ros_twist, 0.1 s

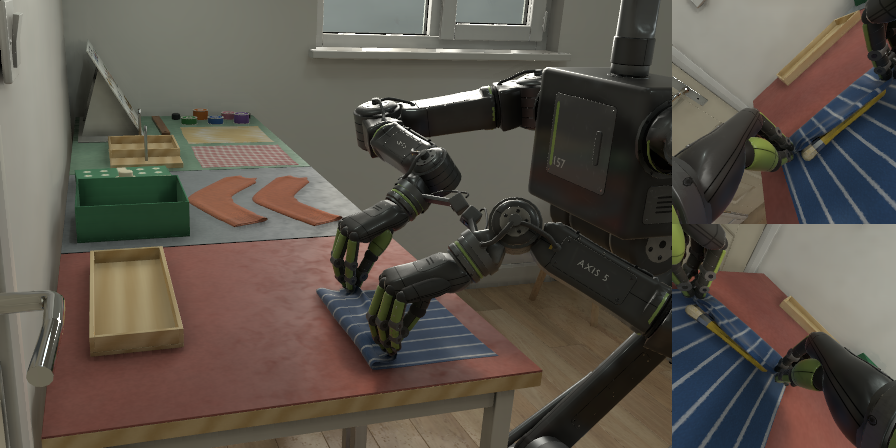R 499 22 28, 25 3 -97, 96 16 25, 0, tips 15 43 126, 22 54 127, 3 52 126, -12 47 122, -27 49 109. L 516 214 29, 25 -5 -97, -95 17 -25, 0, tips 14 -40 125, 22 -51 126, 4 -52 126, -12 -47 122, -28 -49 109. Base. Camera 874 1030 476, -31 -90 -31, -95 31 4

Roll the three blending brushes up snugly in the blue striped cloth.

right_twist: {linear: {x: -0.026, y: 0.004, z: -0.005}, angular: {x: 0.00, y: 0.00, z: 0.00}}
right_gripper: {position: 0.000}
right_thumb: {thumb_x: 0.000, thumb_y: 0.000, thumb_z: 0.000}
right_index: {index_x: 0.000, index_y: 0.000, index_z: 0.000}
right_middle: {middle_x: 0.000, middle_y: 0.000, middle_z: 0.000}
right_ring: {ring_x: 0.000, ring_y: 0.000, ring_z: 0.000}
right_little: {little_x: 0.000, little_y: 0.000, little_z: 0.000}
left_twist: {linear: {x: -0.045, y: 0.000, z: 0.018}, angular: {x: 0.00, y: 0.00, z: 0.00}}
left_gripper: {position: 0.000}
left_thumb: {thumb_x: 0.000, thumb_y: 0.000, thumb_z: 0.000}
left_index: {index_x: 0.000, index_y: 0.000, index_z: 0.000}
left_middle: {middle_x: 0.000, middle_y: 0.000, middle_z: 0.000}
left_ring: {ring_x: 0.000, ring_y: 0.000, ring_z: 0.000}
left_little: {little_x: 0.000, little_y: 0.000, little_z: 0.000}
cmd_vel: {linear: {x: 0.000, y: 0.000}, angular: {z: 0.00}}
